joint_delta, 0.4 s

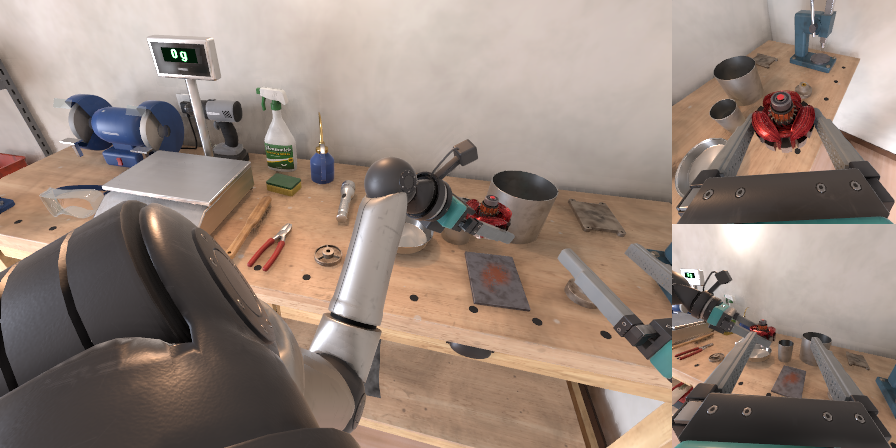R joints 26 0 -27 93 -107 42 -51, 487 164 275, 41 91 2, 91 -41 -1, 80. L joints 19 8 33 112 35 -85 147, 505 334 212, 85 -15 -50, -17 -99 0, 78. Torso joints 368. Camera 55 75 551, 40 69 -61, 86 -51 0

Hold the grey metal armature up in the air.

R525465484442492474478500 L595508430474511437522490
